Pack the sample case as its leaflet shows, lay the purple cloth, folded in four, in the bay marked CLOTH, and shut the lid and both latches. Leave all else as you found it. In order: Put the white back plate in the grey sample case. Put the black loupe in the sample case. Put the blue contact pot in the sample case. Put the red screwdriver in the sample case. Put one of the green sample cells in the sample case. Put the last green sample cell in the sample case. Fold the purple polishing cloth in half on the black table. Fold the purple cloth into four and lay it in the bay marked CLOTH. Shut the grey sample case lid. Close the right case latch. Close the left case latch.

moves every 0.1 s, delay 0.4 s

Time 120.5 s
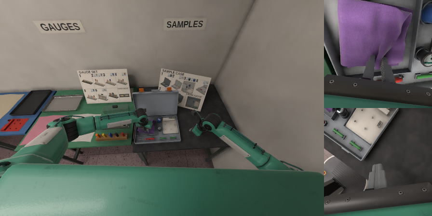C553 R547676334474594523566500575000e626630254 L469702347508600498597491479014e388614305

L499501499500499500495
L499501499500499500495
hold
L499500499
L500498499
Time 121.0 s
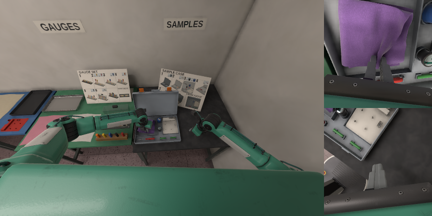C553 R547676334474594523566500575000e626630254 L469702347508600498597492479008e388614305

L502494500500498501500
L504492501501495503500
L507493501501493504500
L509495501501493504500e513499509
L509497502501493505500
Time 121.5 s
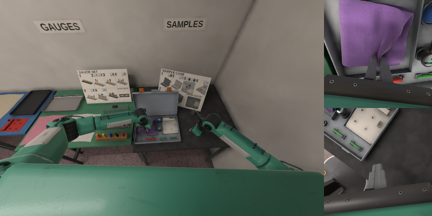C553 R547676334474594523566500575000e626629254 L469701346508600498598492480008e388614304

L507498502501494504500
L503499500500497502500
hold
hold
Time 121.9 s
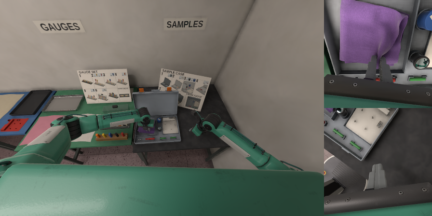C553 R548676334474594523566500575000e626630254 L472699347503600500599497490008e391614307

hold
L502499500500499495500
L505500500500498490500
L506501500500498488500
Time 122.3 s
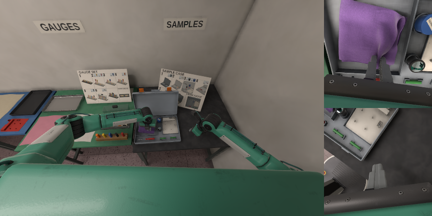C553 R547676334474594523566500575000e626629254 L474699348500600500600500494008e394614308

L505501499500498488500
L503500500500498492500
L502499500500499496528
L503499499500500498500
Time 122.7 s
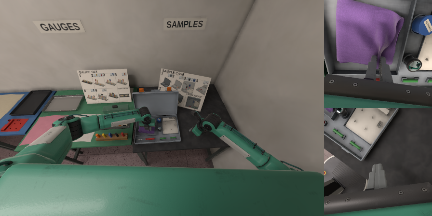C553 R547676334474594523566500575000e626629254 L475699348509600500600491495008e392615307

L503498499
L504495499500500502500
L503491500500500504500
L502485501500499506500
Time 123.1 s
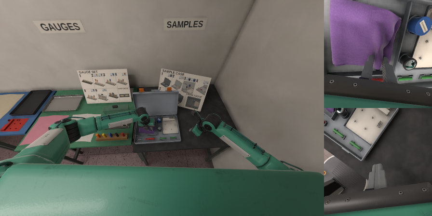C553 R548676334474594523566500575000e626630254 L477699348519598500598481497030e390616304

L500478502500497508540
L500468504501496509540
L500462507503496508540
L500457511504496506521e502481515
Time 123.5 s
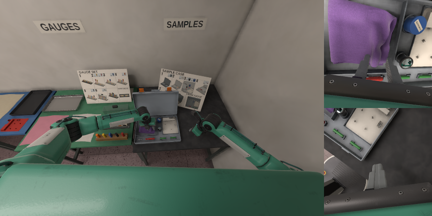C553 R548676334474594523566500575000e626630254 L478697348516599500599484497036e391616305

L499458511505497504500e501481514
L499466509504498503500e500484511
L499475506503499502500
L500486503502499501500
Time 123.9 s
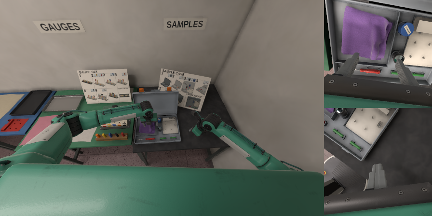C553 R547676334474594523566500575000e626630254 L478684351504600503600496503084e393612309

hold
hold
hold
L501488504499500500500
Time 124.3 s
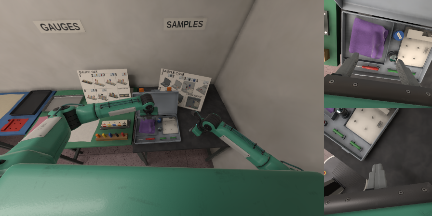C553 R547676334474594523566500575000e626630254 L478671355500600509600499505084e392605314

L504475509497500500500
L508460515496500500500
L510452518495500500500
L511447525494500500500
L510448531494500500500e522473522
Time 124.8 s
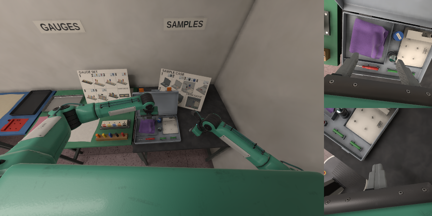C553 R548676334474594523566500575000e626629254 L478669355500600508600500506084e393604315

L510456541494500499500e528472523
L508468550495500499500
L506481557495500500500
L504493556496500500500
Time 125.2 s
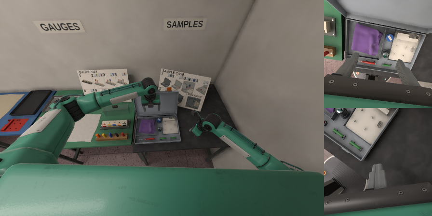C553 R547676334474594523566500575000e626630254 L482651363500600501600500506084e398596322

L502503546
L501510533499500500500
L499517514
L499519501501500500460
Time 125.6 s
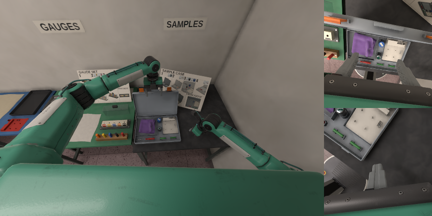C553 R547676334474594523566500575000e626629254 L486636383500600493600500506084e411586330

L498514496501500500460
L498505497501500500460
L499501498501500500460
L499501498500500500490
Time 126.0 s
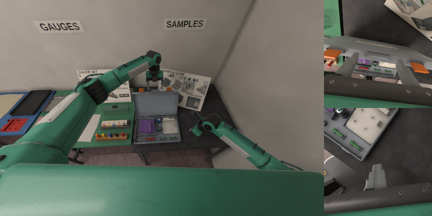C553 R547676334474594523566500575000e626629253 L487639398501599489600500506084e425583333

L499501499500500500490
L499501498500500500490
hold
hold
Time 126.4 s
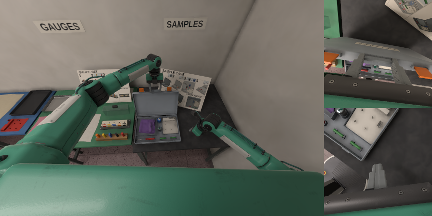C553 R547676334474594523566500575000e626629254 L487643397501599490600500506059e424585333

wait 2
L500498488503500500500
L501496476506500500500e475503495
L501495461508500500500
L502496451509500500500
L502500447510501501500
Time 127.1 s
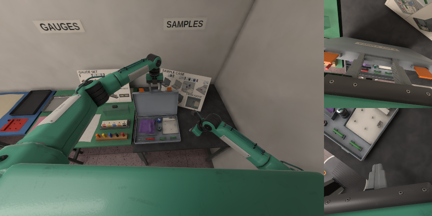C553 R547676334474594523566500575000e626629254 L487643397501599490600500506059e424585333

L503504446510501501500
L503510445510501501500
L503514446510501501500e483514488
L502519449510501501500e487514489
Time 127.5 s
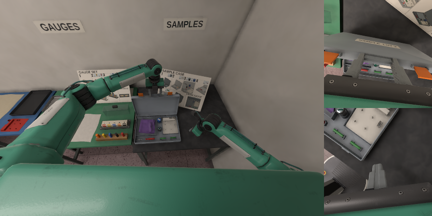C553 R547676334474594523566500575000e626629254 L487640382500600505600500506060e411588329

L502524450511501501500e492517489
L502529452511500501500e496521488
L502533455511500501500
L502536459511500501500
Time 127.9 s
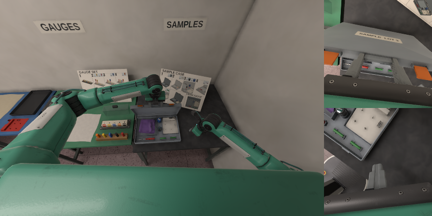C553 R548676334474594523566500575000e626630254 L489643361499598522600499506060e400593324

L501539463511500502500
L501543466511500501500e507528485
L501545470511500501500e509528485
L500547475512500502500e511528484
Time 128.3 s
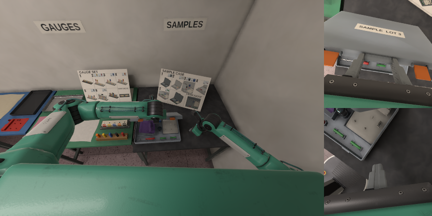C553 R548676335474594523566500575000e626630255 L490653343498592539600499506060e398600320

L500547479511500501500e511528483
L500546483510500501500e511525483
R499499500500499500500 L499540488509500501500e510521485
R495500504500493500500 L499532492507500501500e509515489
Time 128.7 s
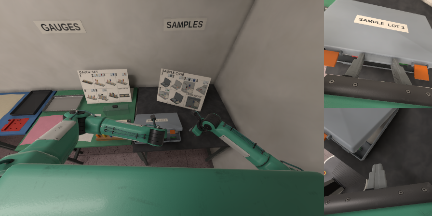C553 R547676335474594523566500575000e626630255 L491670329497584554600499506060e400612314

R490502507500487499500 L499524494504500501500
R487502510500483499500 L499520496503500501500
R484503510500482500500 L499517496502500501513
R478504512500483500500 L499510497
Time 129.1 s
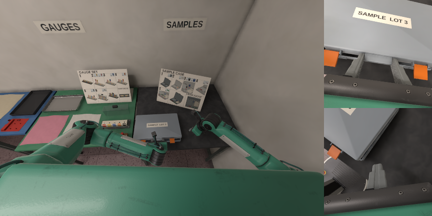C553 R547676335474594522565500576000e626630255 L491688322497574567600499506060e405623307

R471505513500484500500 L499505496
R461506516500486500500 L501500490
R455507517501489500500 L503497482498500500460e503503498
R451508516501493500500 L512490480491500499460e507500503
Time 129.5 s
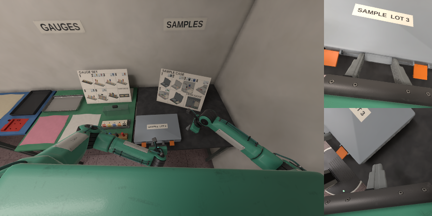C553 R542678339469594515545500589000e623629262 L491696321496570571600500506070e407627303

R451508515500495500500 L522483484483500499460
R452508515500496500500 L530480491479500499463
R454507516501496500500 L534482496480500499500
R461508513501497500500 L536489502486500499500e527498510
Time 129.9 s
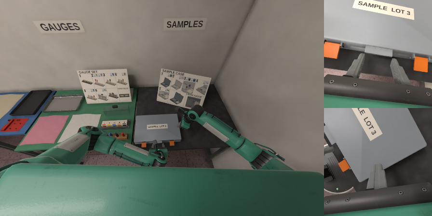C553 R525681346467594510528500596000e612633274 L492696316496572569600500506047e409629301

R469509509500498500500 L536496505492500499500e531499509
R480511505500499500500 L529501506
R487513504 L522502505499500500500
R492515502 L511502503
